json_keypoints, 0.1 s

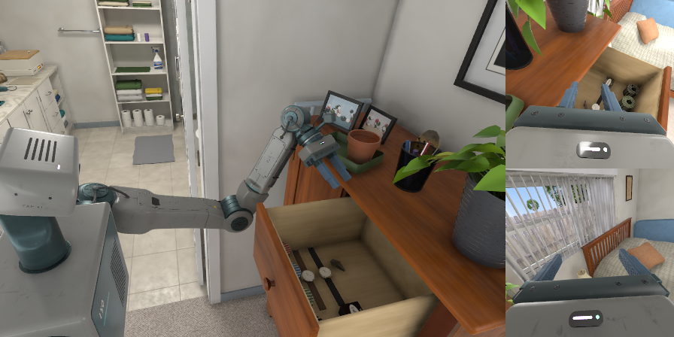R 394 -573 1576, 70 -71 -7, -72 -69 -12, 110. L 716 113 1403, 39 -74 -55, -89 -46 0, 44. Camera 299 -451 1848, 24 80 -54, 96 -26 5
{"right": {"points": [311.0, -486.9, 1584.5, 441.1, -528.1, 1583.5, 347.8, -617.3, 1568.2]}, "left": {"points": [669.1, 202.2, 1468.6, 687.1, 98.5, 1402.5, 744.1, 128.4, 1402.6]}}

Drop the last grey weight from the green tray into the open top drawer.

{"right": {"points": [310.8, -486.8, 1584.5, 440.9, -527.9, 1583.7, 347.6, -617.2, 1568.4]}, "left": {"points": [672.2, 209.2, 1498.2, 681.1, 97.8, 1434.3, 762.6, 143.3, 1434.5]}}
